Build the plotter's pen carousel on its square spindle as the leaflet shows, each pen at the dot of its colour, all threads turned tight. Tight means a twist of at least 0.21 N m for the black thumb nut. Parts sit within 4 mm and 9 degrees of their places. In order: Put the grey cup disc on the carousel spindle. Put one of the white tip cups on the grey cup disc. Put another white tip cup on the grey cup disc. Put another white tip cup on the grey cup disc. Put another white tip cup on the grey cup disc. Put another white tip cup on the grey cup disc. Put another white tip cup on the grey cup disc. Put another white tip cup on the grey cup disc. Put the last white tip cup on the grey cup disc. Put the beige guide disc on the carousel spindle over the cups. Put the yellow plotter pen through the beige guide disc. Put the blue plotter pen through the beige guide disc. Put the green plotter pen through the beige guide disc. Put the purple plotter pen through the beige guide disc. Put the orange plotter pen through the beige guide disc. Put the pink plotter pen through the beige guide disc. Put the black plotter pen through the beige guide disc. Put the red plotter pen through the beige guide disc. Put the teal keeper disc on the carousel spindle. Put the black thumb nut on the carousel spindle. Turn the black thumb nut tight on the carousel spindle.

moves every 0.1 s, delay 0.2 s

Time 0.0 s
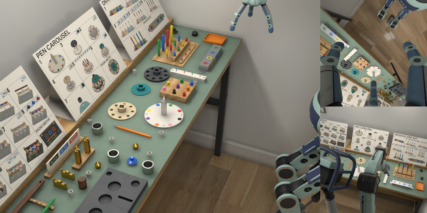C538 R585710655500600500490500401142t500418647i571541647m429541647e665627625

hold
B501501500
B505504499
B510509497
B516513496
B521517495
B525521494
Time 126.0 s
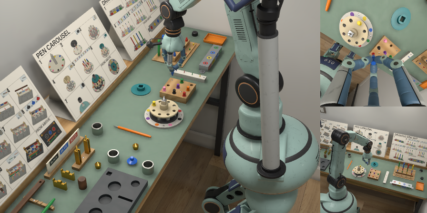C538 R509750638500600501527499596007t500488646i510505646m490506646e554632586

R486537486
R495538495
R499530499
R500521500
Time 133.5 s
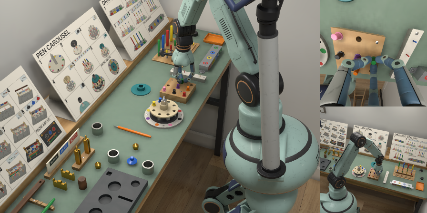C538 R522783667500600500569500572010t500487647i511507647m488507646e542650618

R500501500t500505498i494496497m504498498
Rt500508497i490495495m506496496
Ri491495495m507496496
hold
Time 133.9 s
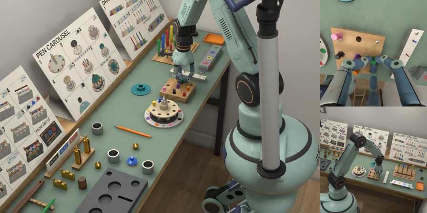C538 R522783667500600500569500572008t500488647i510506647m490506646e542650618

hold
R500491500
R500479500
R500468500
R500459500
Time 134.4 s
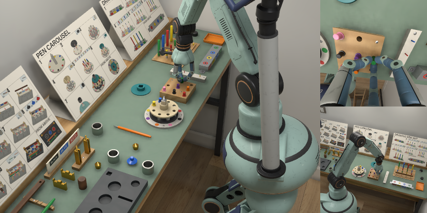C538 R522780667500600500569500572007t500488647i510506647m490506646e543649617

R500452498500501499500
R498451494500503499500t500507496i491494494m508495495
R493458481500506500500t500508496i489494494m509494495
R487469467499508500500t500509496m509494494
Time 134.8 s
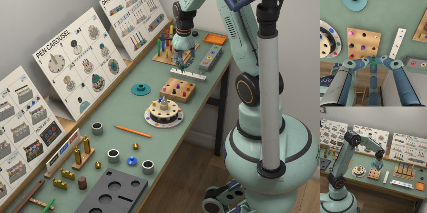C538 R522761667500600501570500571007t500488647i510506647m490506646e548642608

R483481456499509500500
R482492452499509500500i489493494
R482500451499509500500
R481507452499510500500
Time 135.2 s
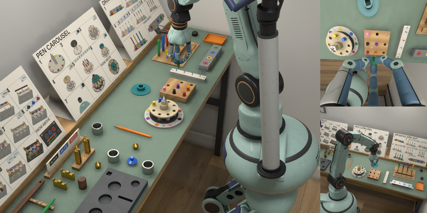C538 R516750651500600501578500562007t500489646i510506647m490506646e553634593

R483518456499510500500
R486529464499509500500
R491537479499506501500
R496539491500503501500
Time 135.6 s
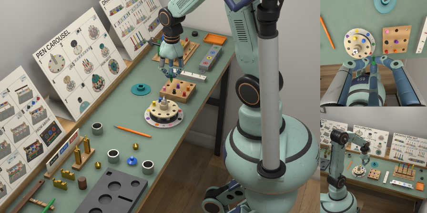C538 R508757630501600500587499549007t500489646i510506647m490506646e552633586

R499533498
R500523500
R500511500
Rt500506497i492495496m506496497
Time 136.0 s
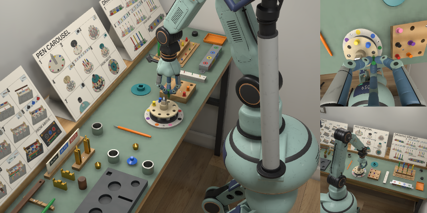C538 R507770628500600500589500546007t500489646i510506647m490506646e546636590

R500500500
hold
hold
hold
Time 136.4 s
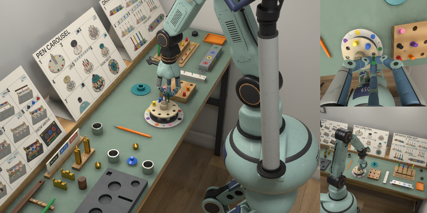C538 R507771628500600500589500546007t500489647i510506647m490506646e544637592

R500501500
R500502500
R500502499
R500503499
R500505500
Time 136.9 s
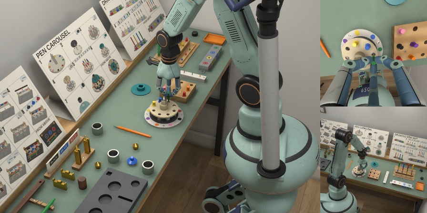C538 R507772627500600500589500546007t500488647i510506647m490506646e543638592

R500505500
R500505500
R500505500
R500505500
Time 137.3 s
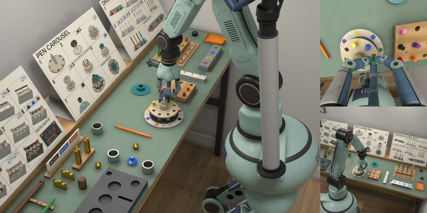C538 R507774627500600500589500546007t500488647i510506647m490506646e542639593

R500505500
R500505500
R500505500
R500505500
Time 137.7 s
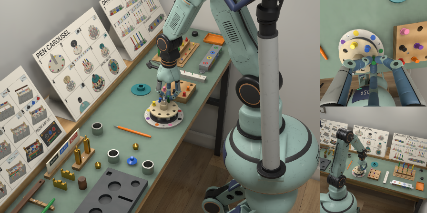C538 R507776627500600500589500546007t500488647i510506647m490506646e541640594

R500505500
R500505500
R500504500
hold
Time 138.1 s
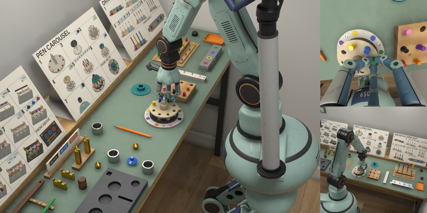C538 R507778627500600500589500546007t500488647i510506647m490506646e539641595

hold
Rt500504498i494496497m504496498
Rt500501499i498499499m502499499
Rt500499500i501501500m499501500
Rt500497500i503502500m497502500
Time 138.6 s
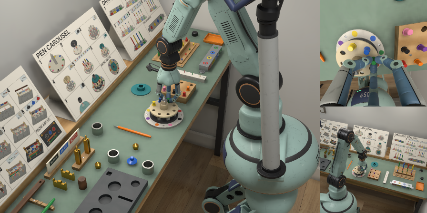C538 R507779627500600500589500546008t500488646i510506647m490506646e539641596

Rt500495500i504502500m496502500
Rt500495500i505503500m495503500
Ri503502500m497501500
hold
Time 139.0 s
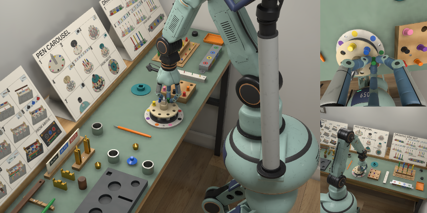C538 R507779627500600500589500546015t500484647i513508647m487508646e539641596

R500499500
R500491500
R500481500
R501469501500501500500
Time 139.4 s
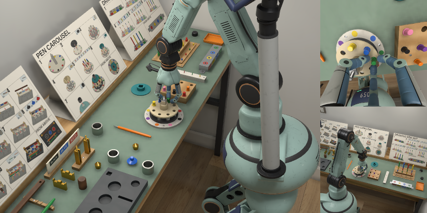C538 R507779627500600500589500546020t500482647i515509647m484509646e539641596

R502461504499503500500
R507461516499506500500
R511468530500508499500
R514480542500510499500
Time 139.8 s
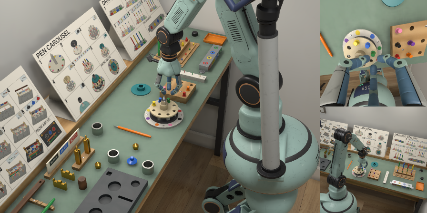C538 R508764629499600500590501544020t500482647i515509647m484509646e549634588

R516494547500510499500
R517509546500510499500
R515521540500510500500
R510531527501507500500
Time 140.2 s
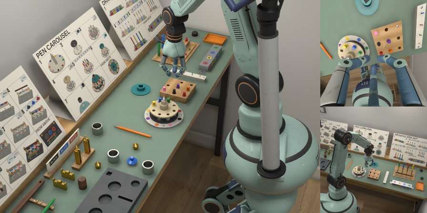C538 R513757645500600500595500532020t500482647i515509647m484509646e551635593

R504537513501505500500
R501532504
R500522501
R500511500
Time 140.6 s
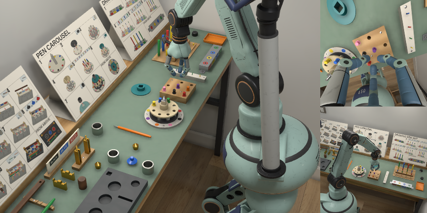C538 R518771657500600499598500520020t500482647i515509647m484509646e544643607

R500504499
hold
hold
hold
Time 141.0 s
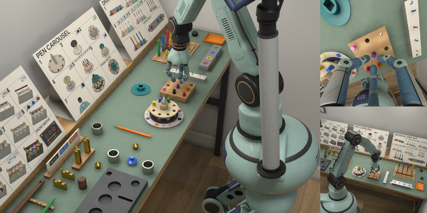C538 R518775657500600500598500520020t500482647i515509647m484509646e543644609

R500508501
R499515501
R499517501
R500515500
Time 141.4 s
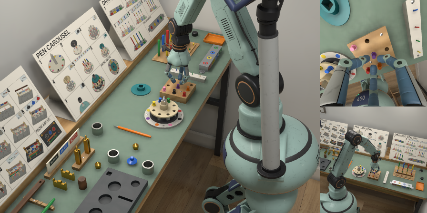C538 R518779657500600500598500520020t500482647i515509647m484509646e542646611

R500509500
hold
R500500500
Rt500505500i495497499m504498500
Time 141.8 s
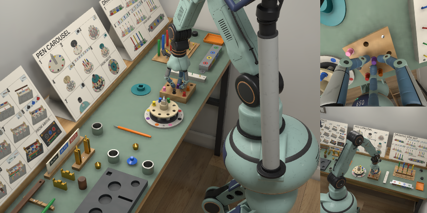C538 R518783658500600500598500520020t500482647i515509647m484509646e540648613

hold
Rt500505500i495497500
Rt500505500i496497500m504498500
Rt500505500i496497500m504498500
Rt500500499i500499500m502499500
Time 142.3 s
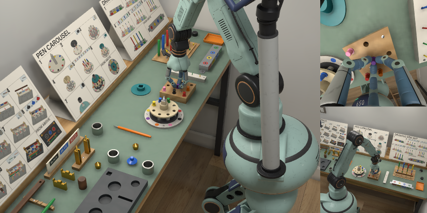C538 R518783658500600500598500520010t500487647i511507647m488507646e540648613

Rt500503498i495497497m504498498
Rt500507496i491494494m508495495
Ri491495495
Rm507496496
